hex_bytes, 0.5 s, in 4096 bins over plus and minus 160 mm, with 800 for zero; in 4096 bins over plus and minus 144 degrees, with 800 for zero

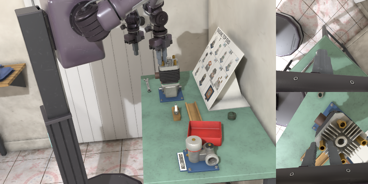R 54 548 1327, 0 100 0, 73 0 69, 23. L -80 604 1623, 0 100 0, 78 0 63, 0. Base. Camera 755, -5 47 88, 99 11 0

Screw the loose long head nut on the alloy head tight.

8018067FE805801473CA2800800800800800800FF1800800800
